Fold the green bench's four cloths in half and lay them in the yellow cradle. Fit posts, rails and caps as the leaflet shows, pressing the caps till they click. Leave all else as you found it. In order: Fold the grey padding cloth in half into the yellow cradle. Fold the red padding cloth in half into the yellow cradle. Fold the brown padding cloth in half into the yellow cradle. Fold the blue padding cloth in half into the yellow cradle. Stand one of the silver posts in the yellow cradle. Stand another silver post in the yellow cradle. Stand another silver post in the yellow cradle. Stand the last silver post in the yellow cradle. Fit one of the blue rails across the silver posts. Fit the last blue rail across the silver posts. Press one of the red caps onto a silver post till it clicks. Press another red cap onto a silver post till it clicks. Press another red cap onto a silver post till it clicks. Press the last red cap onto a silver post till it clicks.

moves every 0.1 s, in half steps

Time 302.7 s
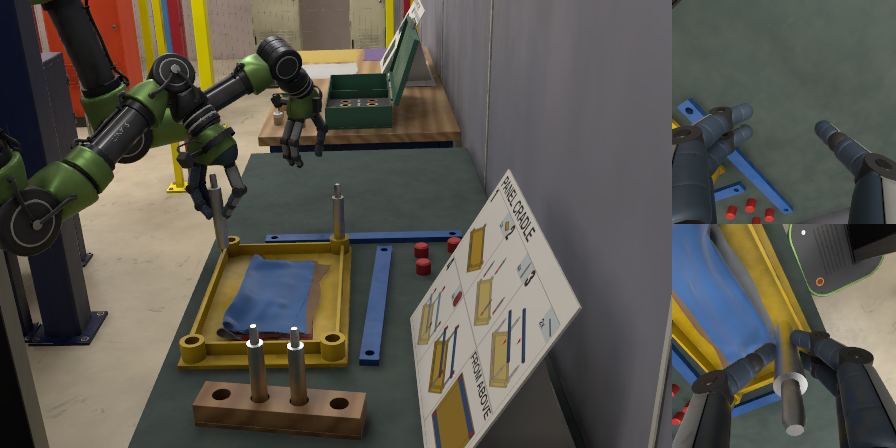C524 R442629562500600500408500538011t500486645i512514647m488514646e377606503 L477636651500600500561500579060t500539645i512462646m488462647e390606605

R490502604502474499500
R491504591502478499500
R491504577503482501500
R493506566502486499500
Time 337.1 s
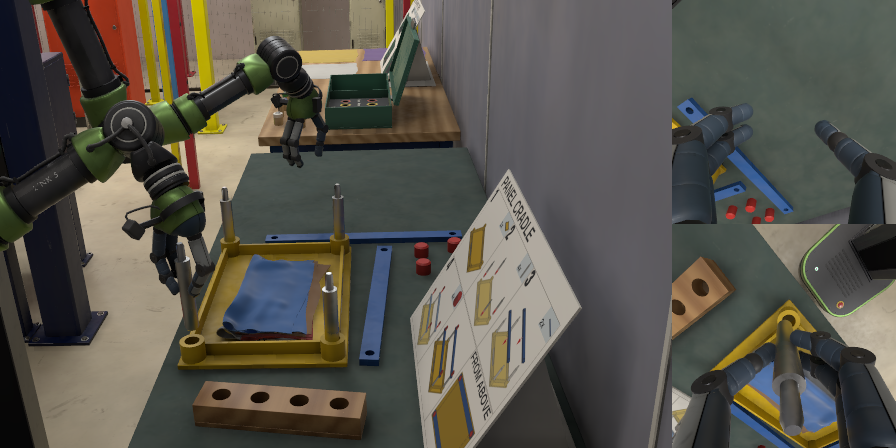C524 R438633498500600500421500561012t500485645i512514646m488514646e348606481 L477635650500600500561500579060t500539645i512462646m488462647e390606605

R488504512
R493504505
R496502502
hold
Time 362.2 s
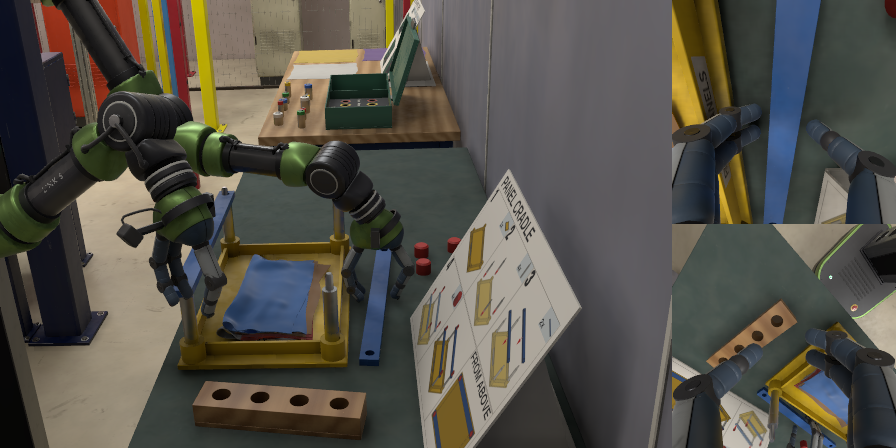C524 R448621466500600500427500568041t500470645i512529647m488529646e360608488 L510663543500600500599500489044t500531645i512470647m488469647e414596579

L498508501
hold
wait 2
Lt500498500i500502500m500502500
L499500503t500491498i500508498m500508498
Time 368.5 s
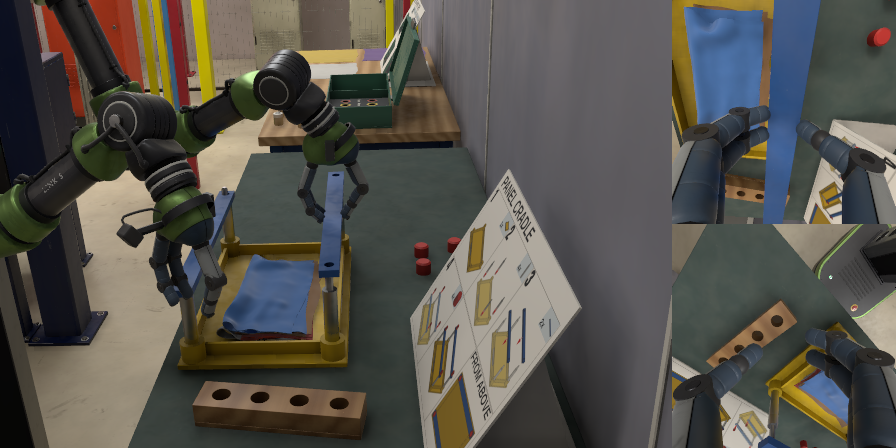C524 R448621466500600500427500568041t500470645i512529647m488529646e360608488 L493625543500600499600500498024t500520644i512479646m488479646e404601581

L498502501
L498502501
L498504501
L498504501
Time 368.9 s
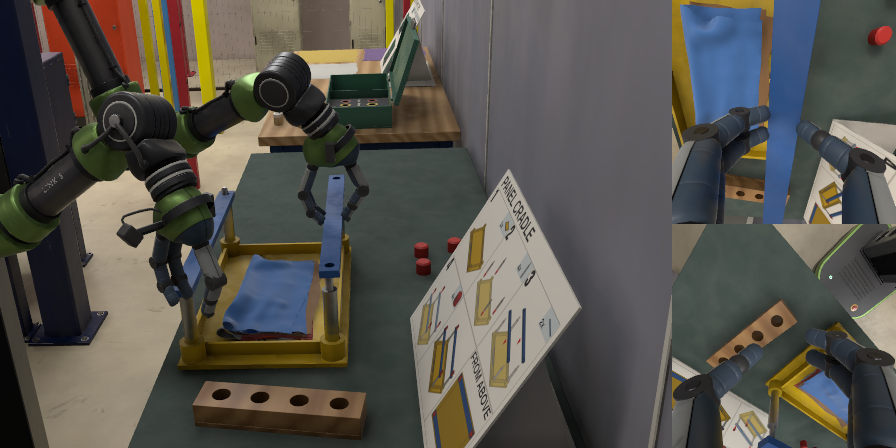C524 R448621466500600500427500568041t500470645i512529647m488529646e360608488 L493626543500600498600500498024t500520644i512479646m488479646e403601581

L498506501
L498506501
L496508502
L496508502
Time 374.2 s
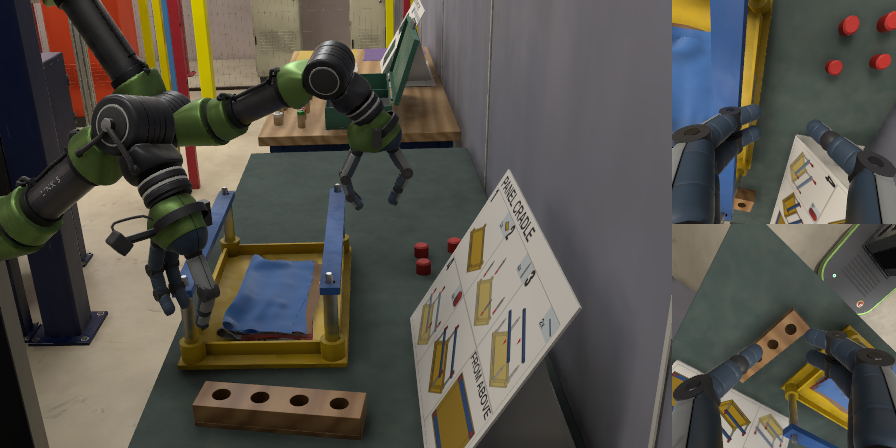C524 R448620457500600500433500574041t500470645i512529647m488529646e363608488 L512624555499600500600501509044t500531646i512470647m488470647e416595581

R499496452500516500500 L571530550499484498500
R499494451500516500500 L572542552499484498500
R499494452498516501500 L566554548501484497500
R498496455498514501500 L559558542501486497500
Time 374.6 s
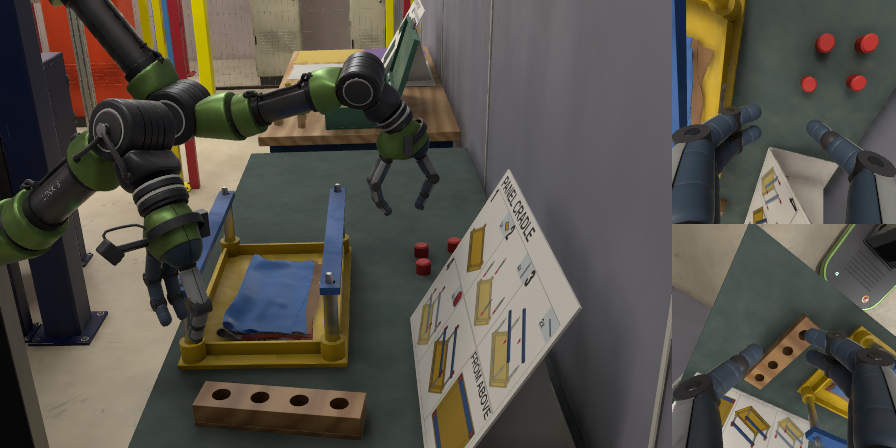C524 R448620448500600500440500580041t500470645i512529647m488529646e367608487 L524632563499600500598501518044t500531646i512470647m488470647e424590583

R498496464498512501500 L548564536501488497500
R498496470500510500500 L538568528499490498500
R498496479 L529572522
R499498483500504500500 L523574519499494498500
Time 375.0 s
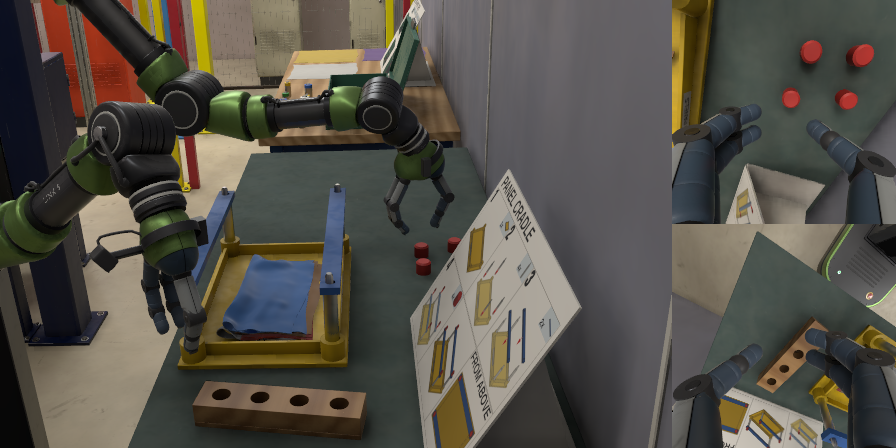C524 R448619443500600501445499583041t500470645i512529647m488529646e369608486 L531643568499600500597501524044t500531646i512470647m488470647e429587584

R497498488499504498500 L516570513
R499498492 L510564509
L504556505
R499498498 L501548502
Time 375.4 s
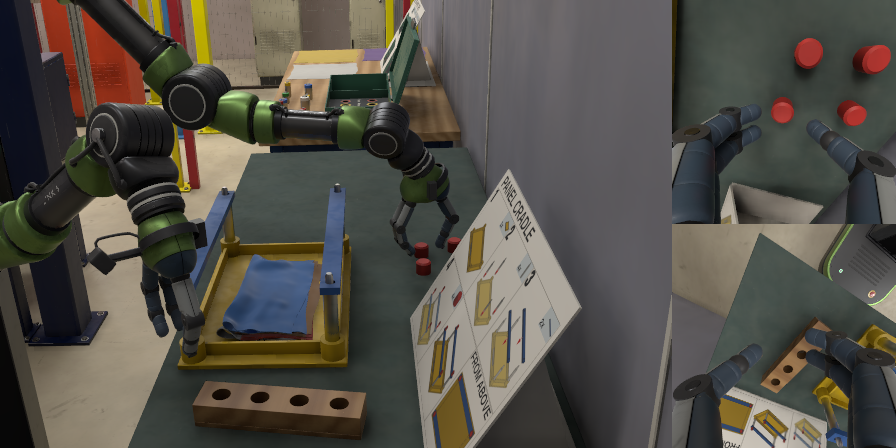C524 R448619442500600500446500584041t500470645i512529647m488529646e370608486 L533654569500600500597500525044t500531646i512470647m488470647e433584584

R497498499 L498542501
L496538502
R497498499 L498530501
L498524501
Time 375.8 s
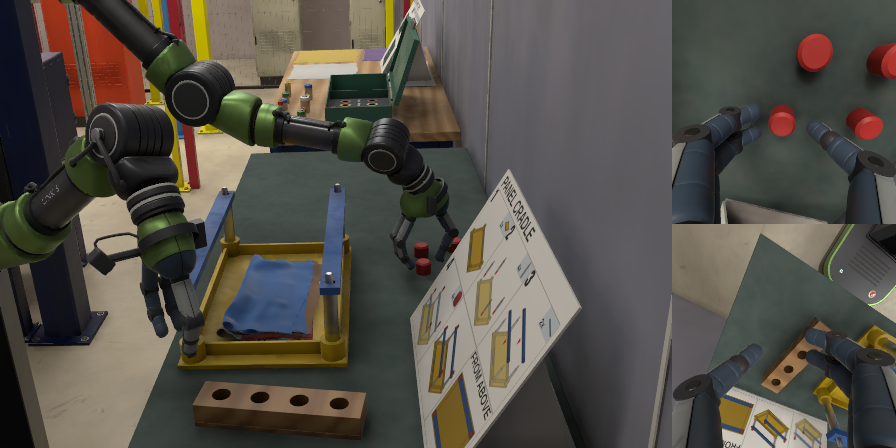C524 R448619442500600500446500584041t500470645i512529647m488529646e370608485 L534661569500600500597500525044t500531646i512470647m488470647e434582584

L498518501
L496512502
L496506502
hold
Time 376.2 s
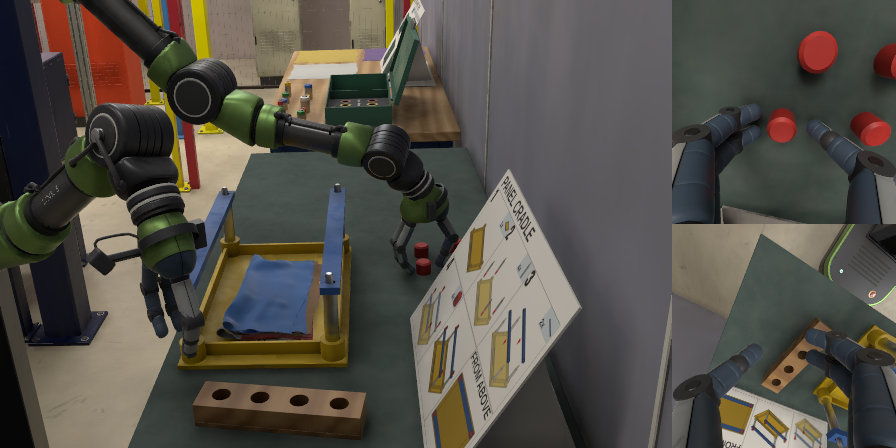C524 R448619441500600500446500584041t500470645i512529647m488529646e370608485 L533663569500600500597500525044t500531646i512470647m488470647e435581583

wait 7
Lt500495500i500506500m500505500
hold
Lt500499500i500502500m500501500
Lt500493498i500506498m500506498
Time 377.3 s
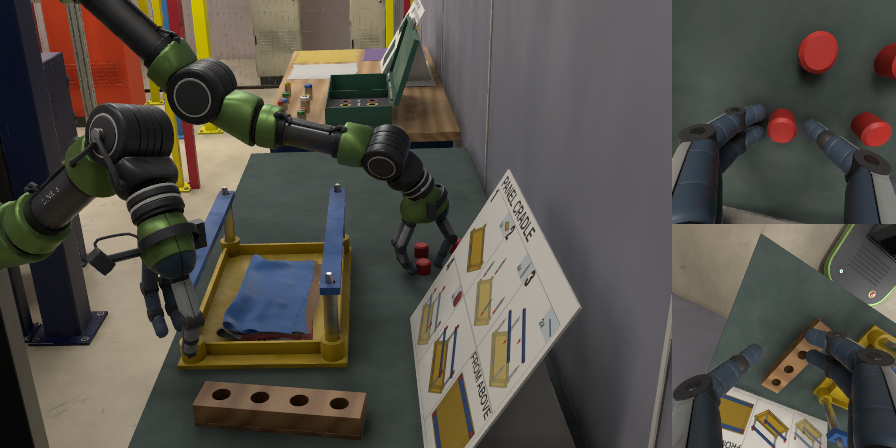C524 R448619441500600500446500584041t500470645i512529647m488529646e370608485 L533663569500600500597500525036t500527645i512475647m488474647e435581583

Lt500497500i500504500m500504500
Lt500496500i500505500m500505500
Lt500497501i500504501m500503501
Lt500496500i500505500m500504500
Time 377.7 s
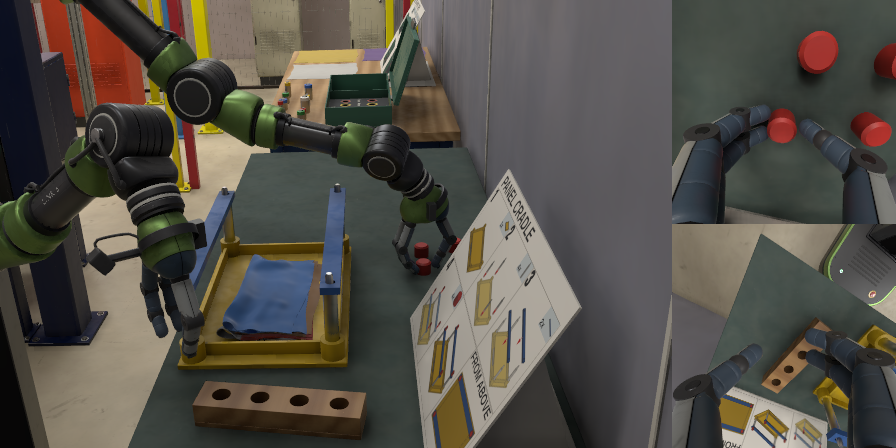C524 R448619441500600500446500584041t500470645i512529647m488529646e370608485 L533663569500600500597500525027t500523645i512479647m488479646e435581583

Lt500496500i500505500m500505500
Lt500495500i500506500m500505500
Lt500501500i500505500m500499500
Lt500494498i500505498m500505498
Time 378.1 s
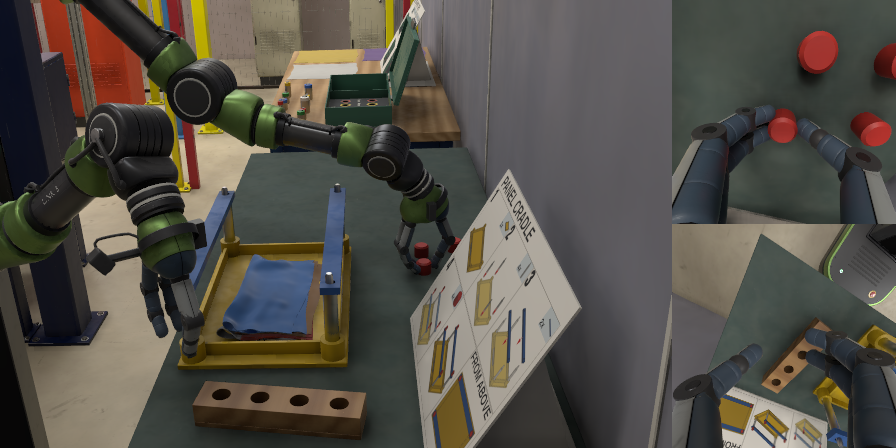C524 R448619441500600500446500584041t500470645i512529647m488529646e370608485 L533663569500600500597500525021t500520646i512484647m488481647e435581583

Lt500484493i500511495m500512495
Lt500481492i500513494m500514495
Lt500483493
Li500513495m500514495
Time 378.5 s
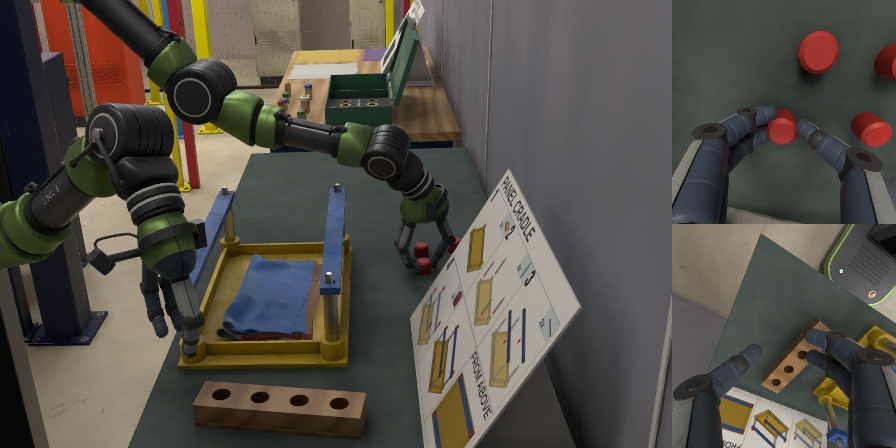C524 R448619441500600500446500584041t500470645i512529647m488529646e370608485 L533663569500600500597500525017t500518644i512485646m488482646e435581583

hold
Lt500483494i500514495m500515495
Lt500483493i500514494
Li500515494
Lt500482493m500516494
hold
Lt500481492i500516493m500517494
hold
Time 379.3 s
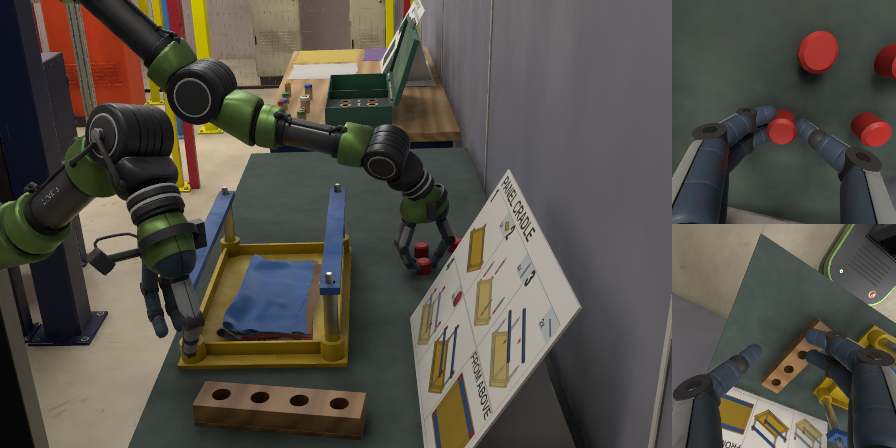C524 R448619441500600500446500584041t500470645i512529647m488529646e370608485 L533663569500600500597500525017t500518644i512485646m488482646e435581583

Lt500480491i500517493m500518493
L499496503
L499492503
L498484501t500479491i500518493m500519493
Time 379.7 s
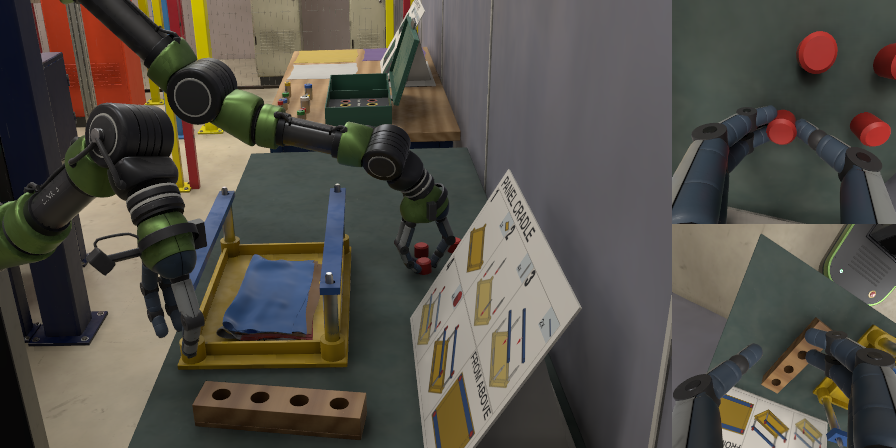C524 R448619441500600500446500584041t500470645i512529647m488529646e370608485 L534663569500600500597500525017t500517644i512485646m488482646e435581583

L498478501i500518492m500519492
L496472502t500478490m500520492
L496464502
L496456502
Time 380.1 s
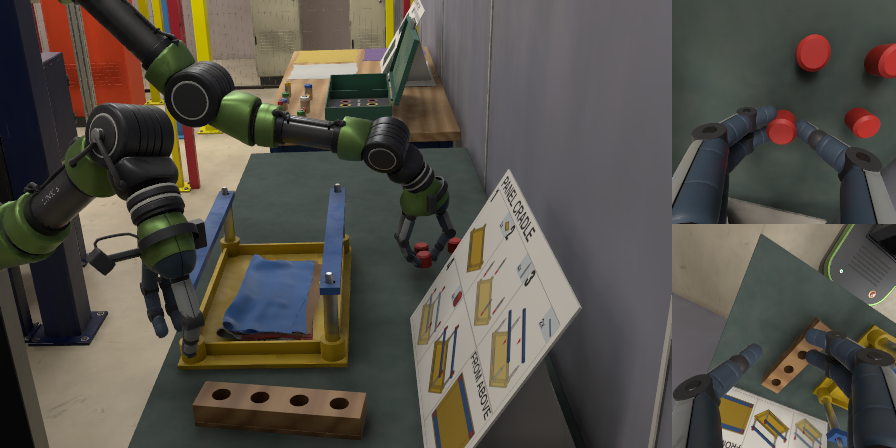C524 R448619441500600500446500584041t500470645i512529647m488529646e370608485 L534659569500600500597500525017t500517644i512485646m488482646e434583584

L498450501
L496440500
L493432499
L490422496
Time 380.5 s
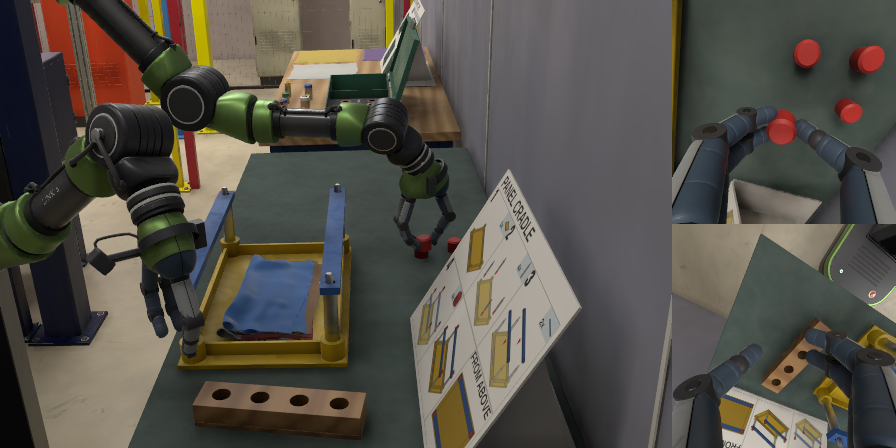C524 R448619441500600500446500584041t500470645i512529647m488529646e370608485 L533650569500600500597500525017t500517644i512485646m488482646e432585584

L487416495501502502500
L484416494
L482418493
L476426489500502500500
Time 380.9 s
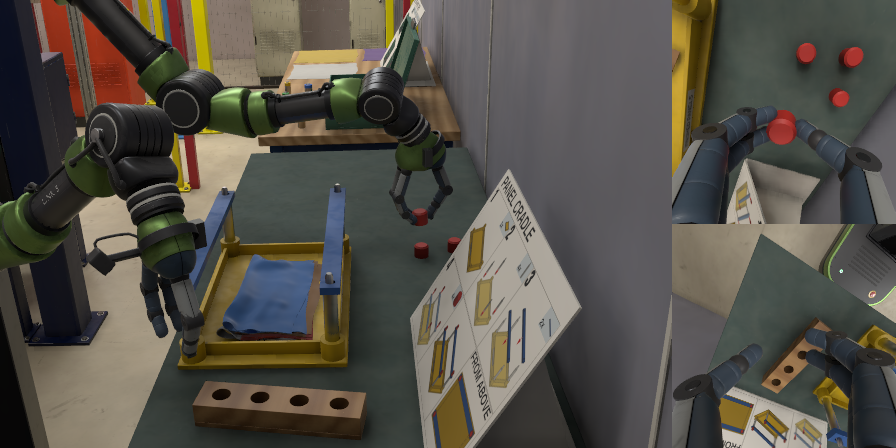C524 R448619441500600500446500584041t500470645i512529647m488529646e370608485 L531636568500600500597500524017t500517644i512485646m488482646e430586584

L471430484500504500500
L462434477
L454438469499506503500
L445444462499506503500
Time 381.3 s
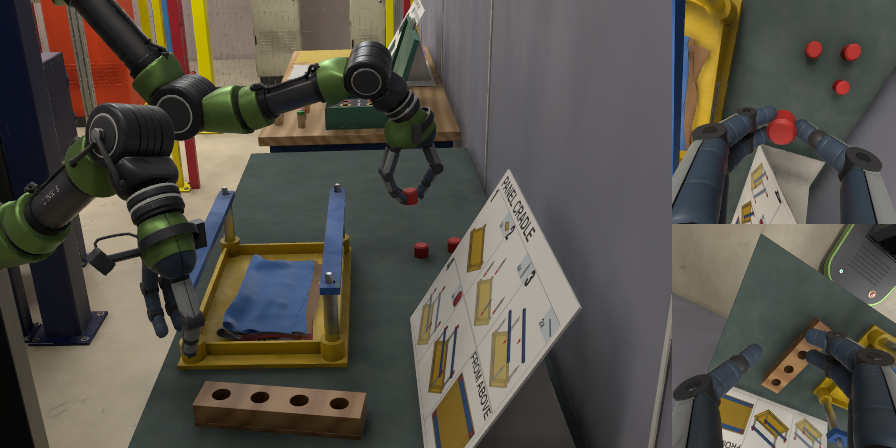C524 R448619441500600500446500584041t500470645i512529647m488529646e370608485 L526625565500600500598500522017t500517644i512485646m488482646e427588583

L438452457500506500500
L432466453500506500500
L427480450500506500500
L422488444501508502500
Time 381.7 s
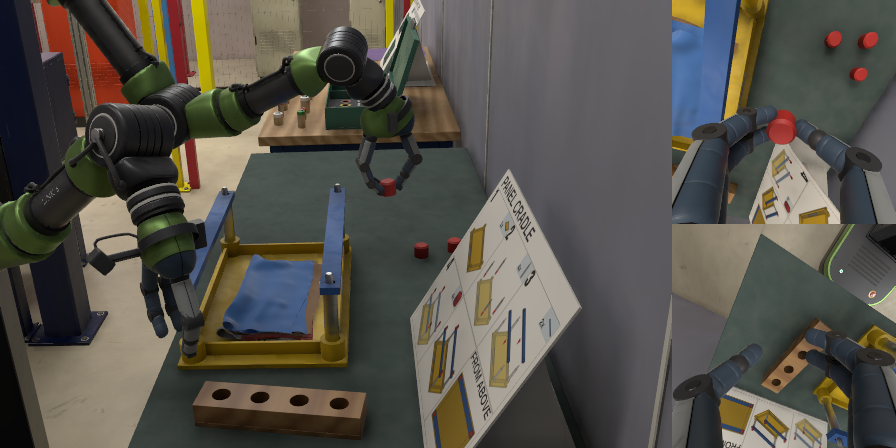C524 R448619441500600500446500584041t500470645i512529647m488529646e370608485 L515618557500600500598500518017t500517644i512485646m488482646e421592581

L414494436501508502500
L405496429499510503500
L399496425498510501500
L396496422500510500500
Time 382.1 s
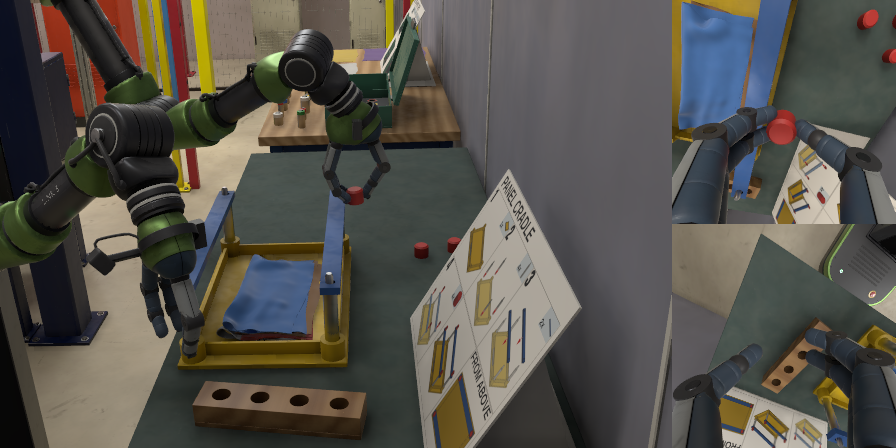C524 R448619441500600500446500584041t500470645i512529647m488529646e370608485 L500618545500600500599500513016t500517644i512485646m488482646e411597578

R497498503 L395496421500508500500
L396498422501508502500
L399498425499508503500
L402498428499508503500
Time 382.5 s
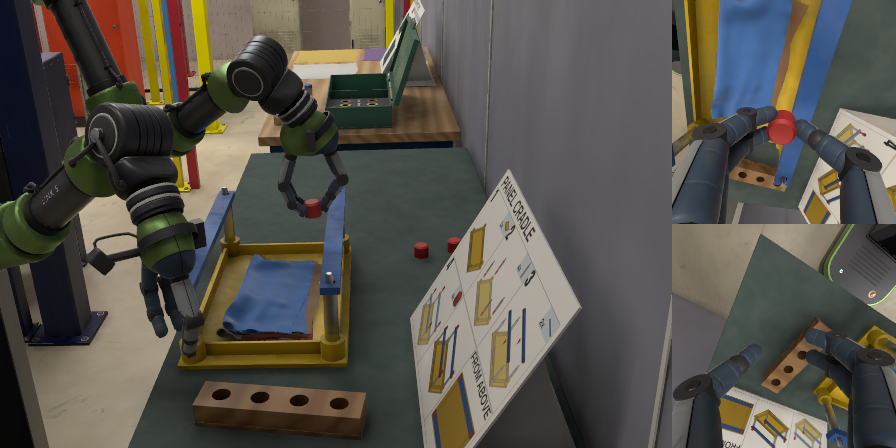C524 R448619442500600500446500584041t500470645i512529647m488529646e370608485 L485617534500600500600500509016t500517644i512485646m488482646e402600576

L406500431498508501500t500479491i500519492
L407500433500508500500
L405502434500508500500
L405502434500508500500
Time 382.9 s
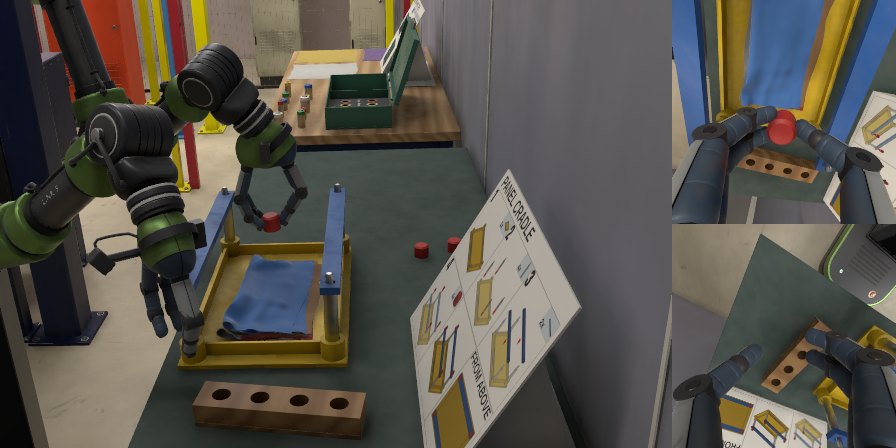C524 R448619442500600500446500584041t500470645i512529647m488529646e370608485 L467618520500600500600500504016t500517644i512485646m488482646e395602574

L407504435498508501500
L414506441
L420506445499506503500
L430504452
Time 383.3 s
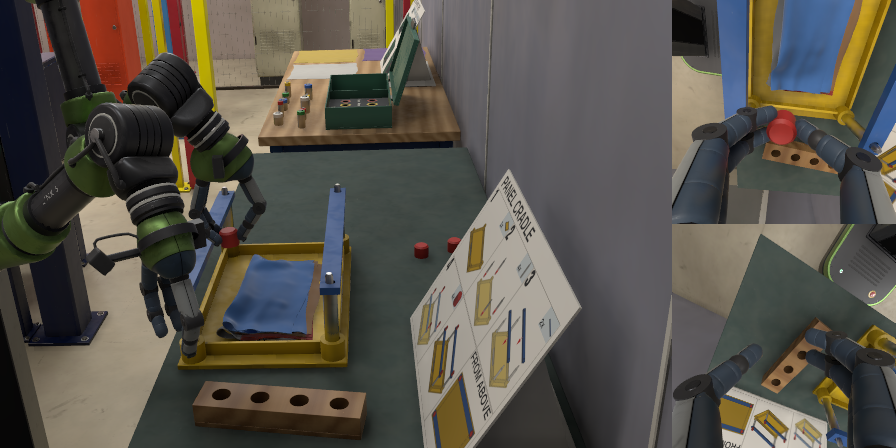C524 R448619442500600500446500584041t500470645i512529647m488529646e370608485 L453618510500600500600500500016t500517644i512485646m488482646e390602572

L439504458501504502500
L448506465500504500500
L457508470500504500500
L462510477
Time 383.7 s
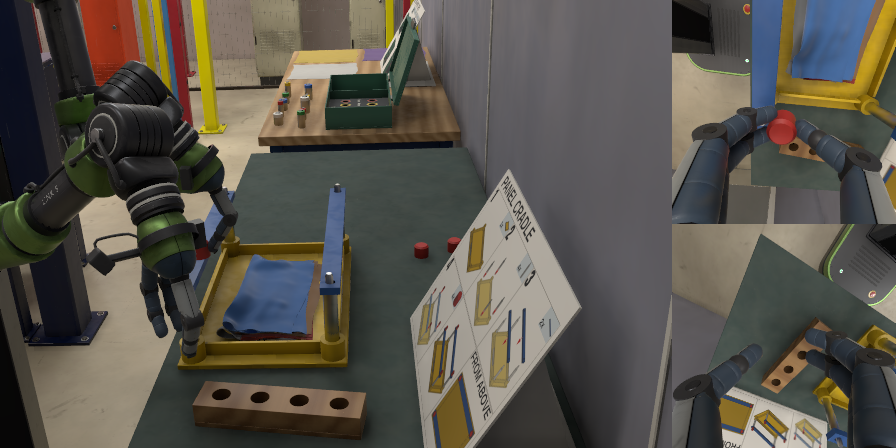C524 R448619442500600500446500584041t500470645i512529647m488529646e370608485 L443620503500600500600500497016t500517644i512485646m488482646e387602570

L467510479
L474510485498502501500
L480510489
L486508493
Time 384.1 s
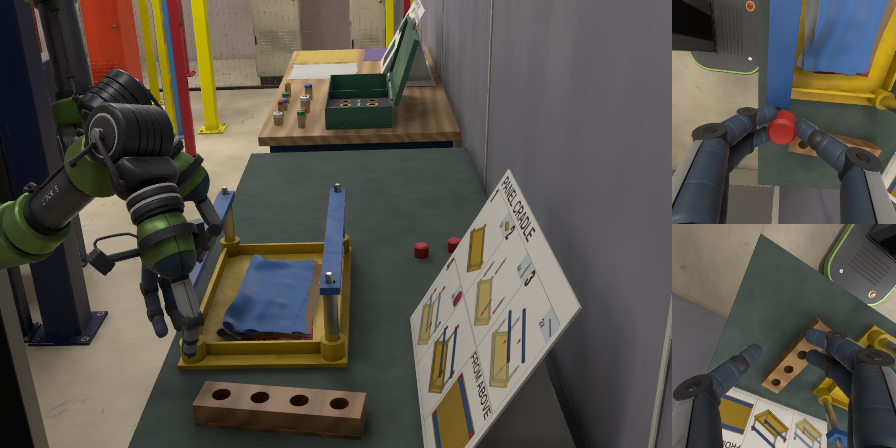C524 R448619442500600500446500584041t500470645i512529647m488529646e370608485 L439622500500600500600500496016t500517644i512485646m488482646e386603570

L492506497
hold
hold
hold
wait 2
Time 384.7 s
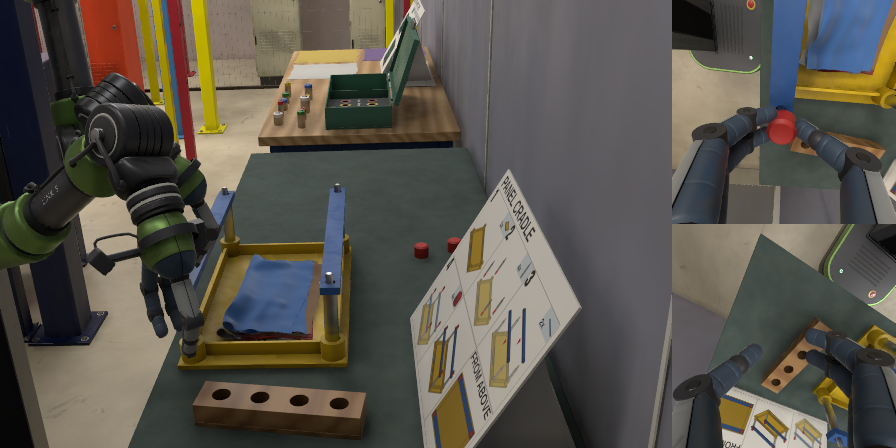C524 R448619442500600500446500584041t500470645i512529647m488529646e370608485 L438623499500600500600500496016t500517644i512485646m488482646e385603570

hold
hold
L497500503
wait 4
L499500503501500502500
L499504503502500506500
L499506503501500508500
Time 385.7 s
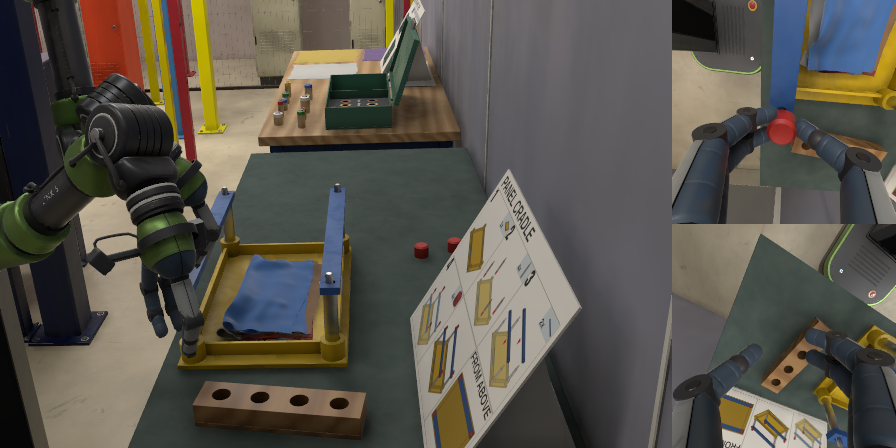C524 R448619442500600500446500584041t500470645i512529647m488529646e370608485 L438623499498600501600502496016t500517644i512485646m488482646e385603570

L498506501502500510500
L498504501501500508500
L498502501
L499504503
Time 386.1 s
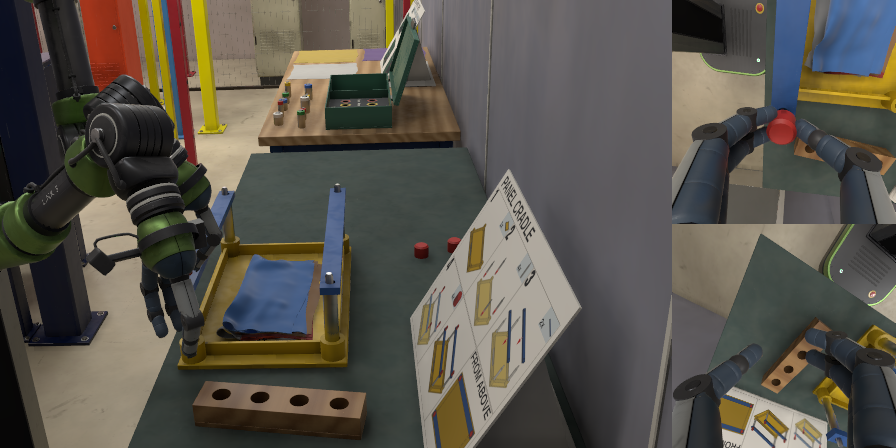C524 R448619442500600500446500584041t500470645i512529647m488529646e370608485 L438624499493600501600507496016t500517644i512485646m488482646e387602569

L497504503
L497506503
L497506503
L499508503
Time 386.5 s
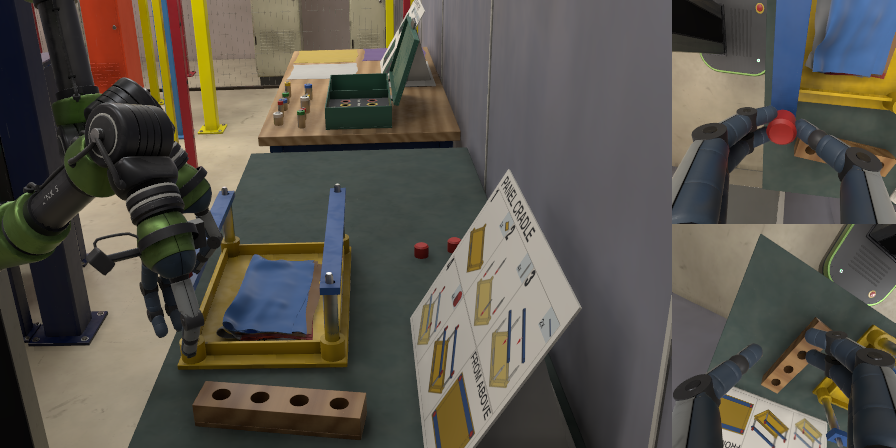C524 R448619442500600500446500584041t500470645i512529647m488529646e370608485 L438625499493600501600507496016t500517644i512485646m488482646e386602569

L498508501
L498508501
L498508501t500480492i500519491m500521491
L499508503
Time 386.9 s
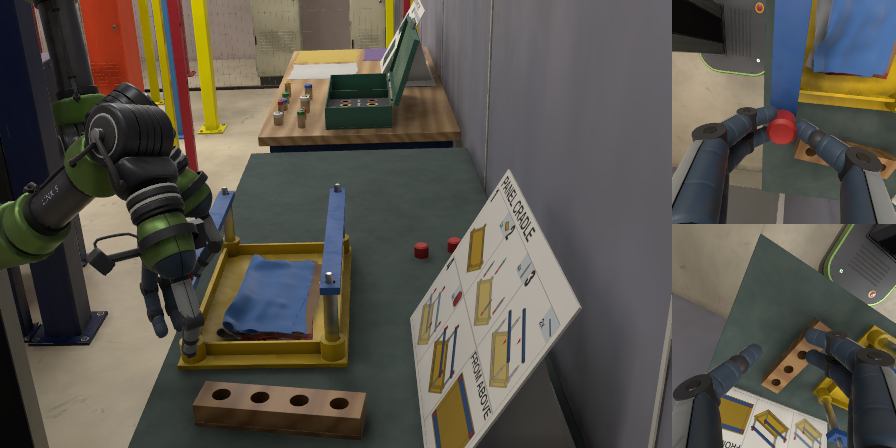C524 R448619442500600500446500584041t500470645i512529647m488529646e370608485 L438627499493600501600507496017t500518644i512485646m488483646e386602570

L499506503
L499506503
L499506503
L496508502
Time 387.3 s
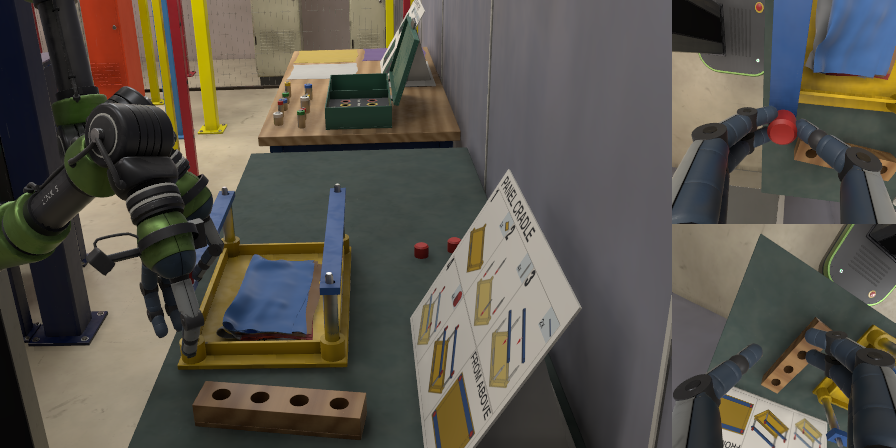C524 R448619442500600500446500584041t500470645i512529647m488529646e370608485 L438628499493600501600507496017t500518644i512486646m488483646e386603570

L496508502
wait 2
L499504503
L499508503
L499512503
L497514503
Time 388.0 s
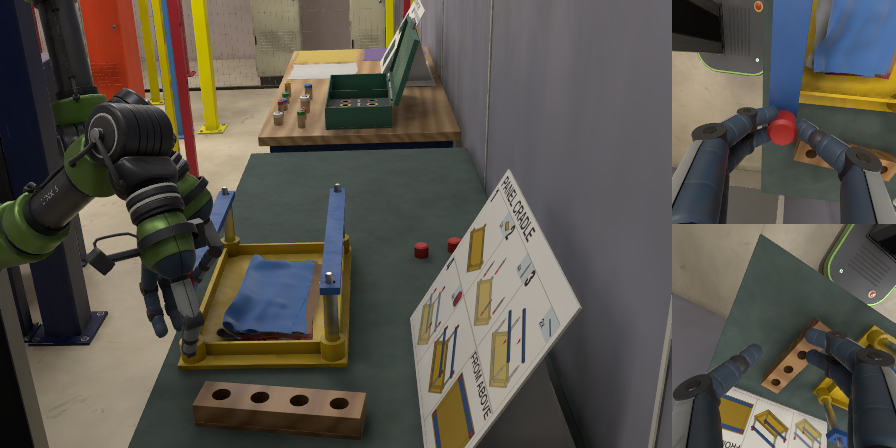C524 R448619442500600500446500584041t500470645i512529647m488529646e370608485 L438629499494600501600506496016t500518644i512486645m488483646e386603571

L497514503
L497514503
hold
L497514503
L497516503
hold
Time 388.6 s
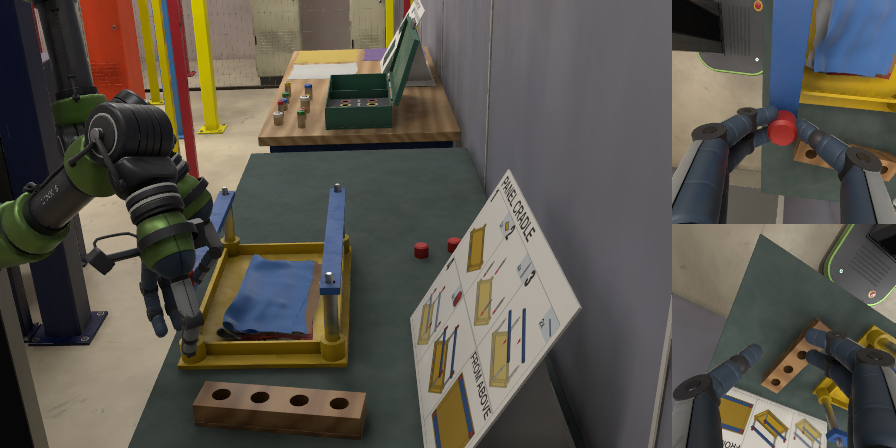C524 R448619442501600500446500584041t500470645i512529647m488529646e370608485 L438629499494600501600506496016t500518644i512486645m488483646e386603571

hold
Lt500477489i500517493m500518493
hold
hold
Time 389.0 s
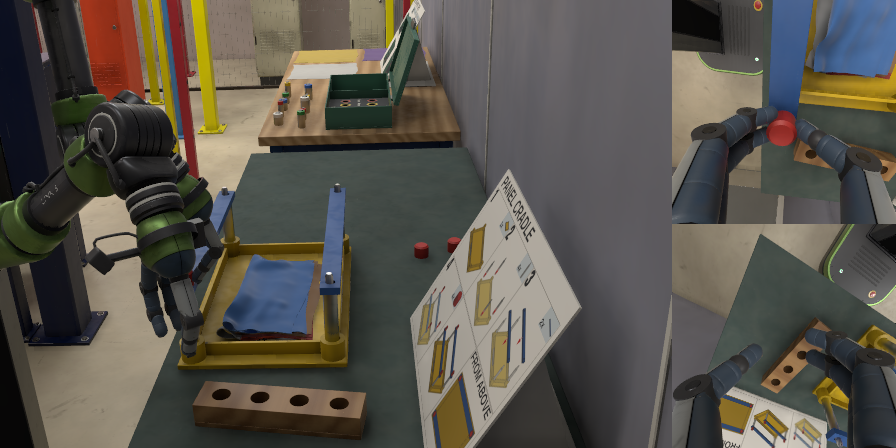C524 R448619442501600500446500584041t500470645i512529647m488529646e370608485 L438629499494600501600506496016t500517644i512485645m488482646e386603571

hold
L499502503
L497502503
L497500503
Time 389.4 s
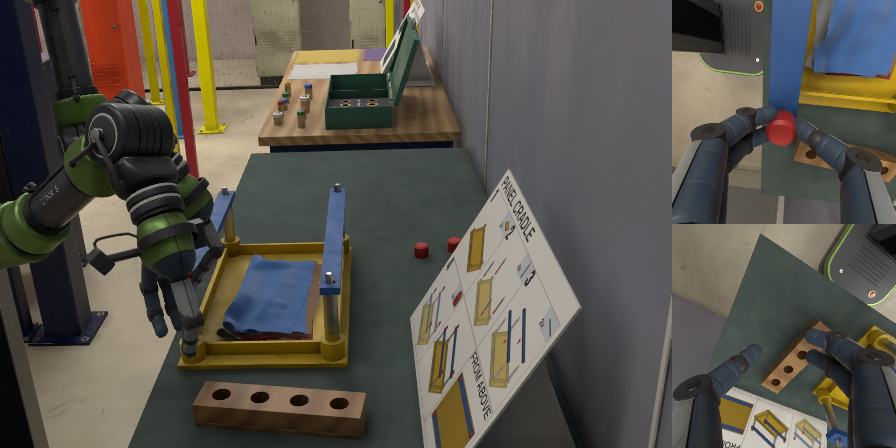C524 R448619442500600500446500584041t500470645i512529647m488529646e370608485 L438629499493600501600507496016t500517643i512485646m488482646e386603570

L497498503
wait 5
L498496501
L498494501
L498492501
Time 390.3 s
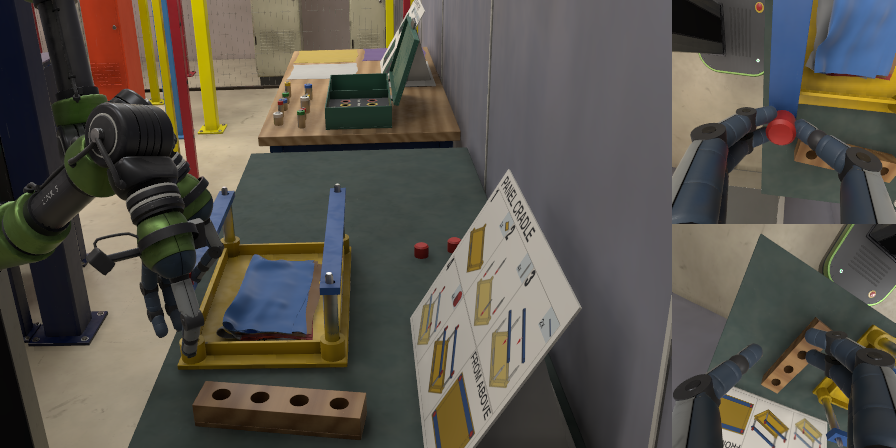C524 R448619442500600500446500584041t500470645i512529647m488529646e370608485 L438629499493600501600507496016t500517643i512485646m488482646e386603570

hold
hold
hold
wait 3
L499502503
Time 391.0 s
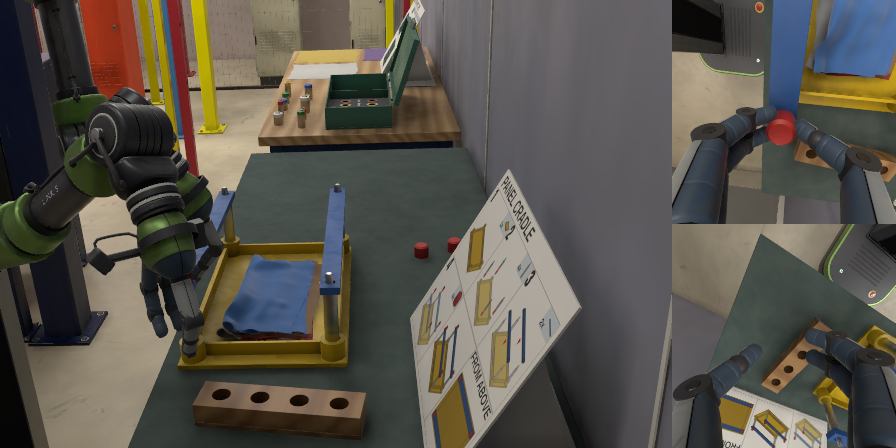C524 R448619442500600500446500584041t500470645i512529647m488529646e370608485 L438628499493600501600507496016t500517643i512485646m488482646e386603570

L499504503
hold
L497502503500500500500t500484494i500514495m500515495
Lt500494498i500505498m500505498
Lt500501500i500499500m500499500
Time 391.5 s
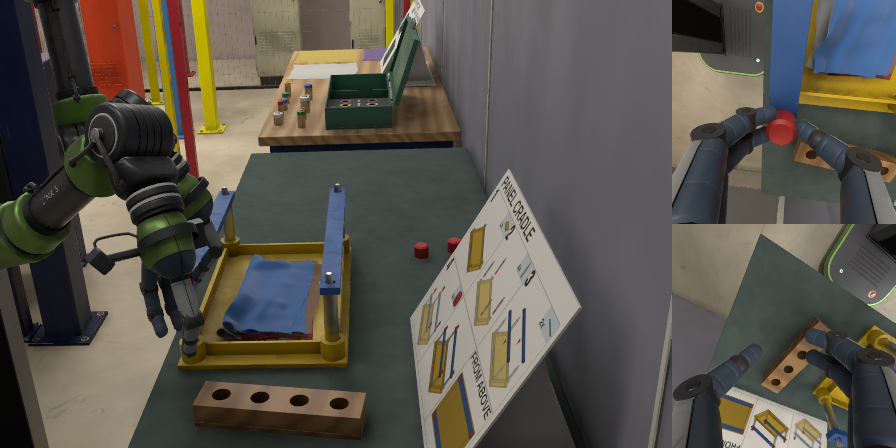C524 R448619442500600500446500584041t500470645i512529647m488529646e370608485 L438629499493600501600507496019t500518644i512484646m488481646e386603571

Lt500502500i500498500m500498500
Lt500503500i500497500m500497500
Lt500503500i500496500m500497500
Li500497500m500497500
L498498501i500496500
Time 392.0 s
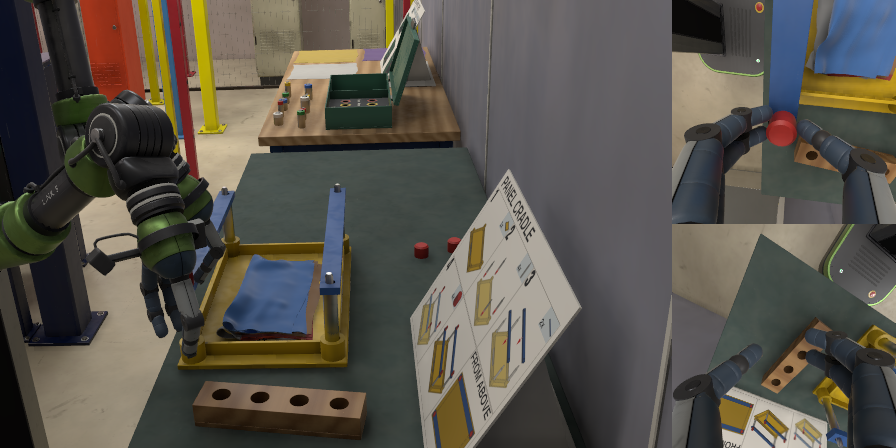C524 R448619442500600500446500584041t500470645i512529647m488529646e370608485 L438629499493600501600507496026t500521644i512480646m488478646e386603571

Lt500505501i500494500m500496500
Lt500508501i500491500m500493500
Lt500508501
hold
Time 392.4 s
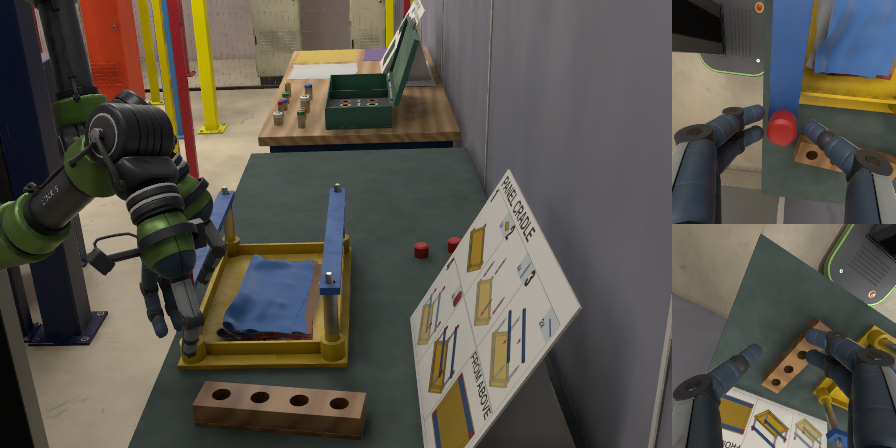C524 R448619442500600500446500584041t500470645i512529647m488529646e370608485 L438629499493600502600507496039t500528645i512472646m488472646e386603571

hold
hold
L499496503
L499484503
L499468503
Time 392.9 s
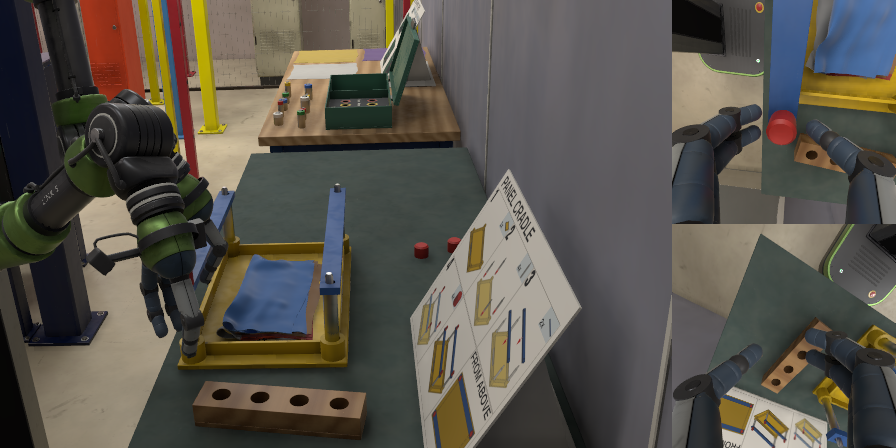C524 R448619442500600500446500584041t500470645i512529647m488529646e370608485 L438629499493600502600507496043t500530645i512470646m488470646e386603570

L496452502
L496446502
L496460502
L499478503
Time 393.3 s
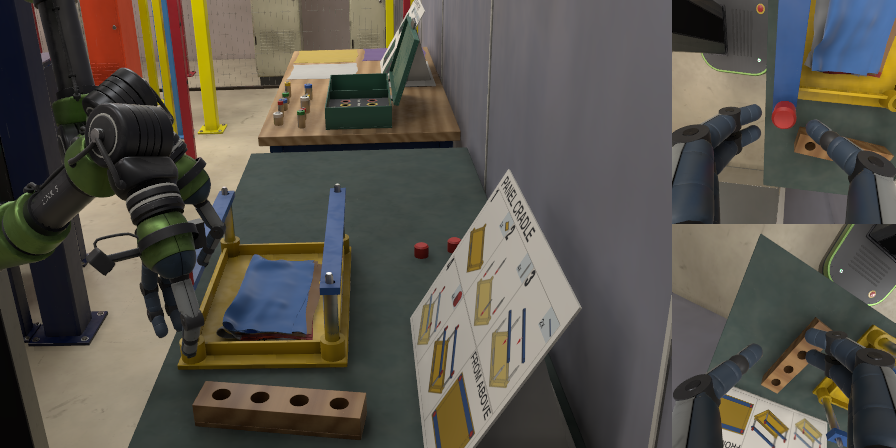C524 R448619442500600500446500584041t500470645i512529647m488529646e370608485 L438621499493600501600507496043t500530645i512470646m488470646e387602568

hold
hold
hold
L500498506
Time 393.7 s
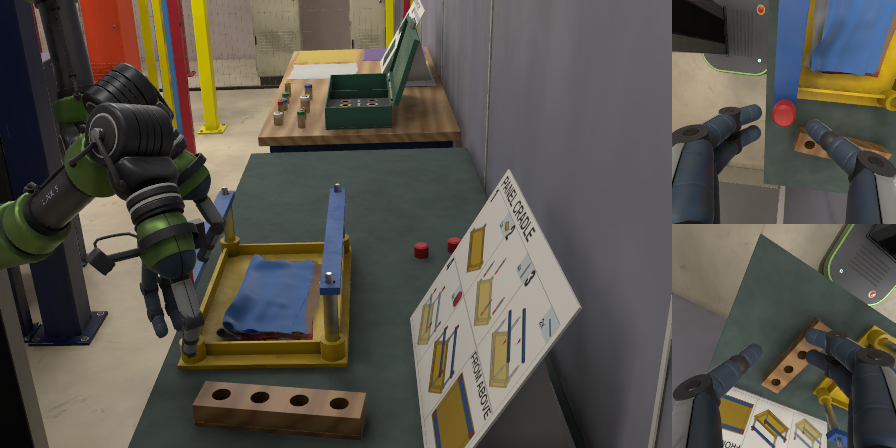C524 R448619442500600500446500584041t500470645i512529647m488529646e370608485 L438620499493600501600507496043t500530645i512470646m488470646e388601568

L507496512499498498500
L515496520498498496500
L522494527498496494500
L531492537500494494500
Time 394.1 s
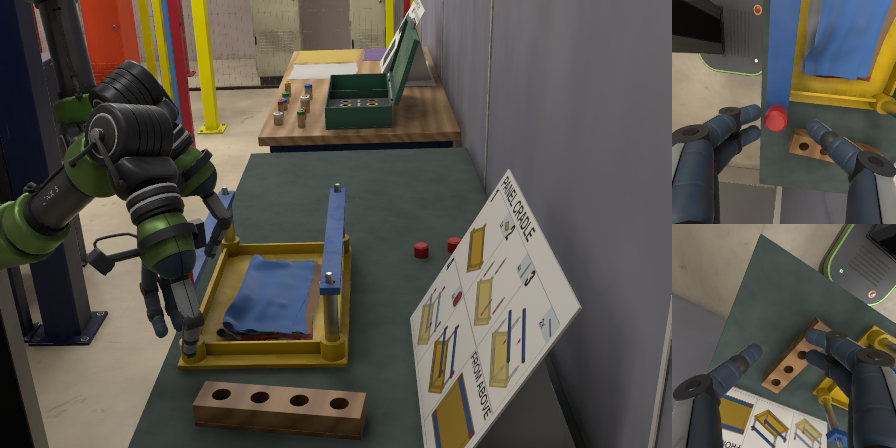C524 R448619442500600500446500584041t500470645i512529647m488529646e370608485 L441619502495600501600505498043t500530645i512470646m488470646e388602569

L536492544500494494500
L542492548500492494500
L545494550500492494500
L550494553500492496500
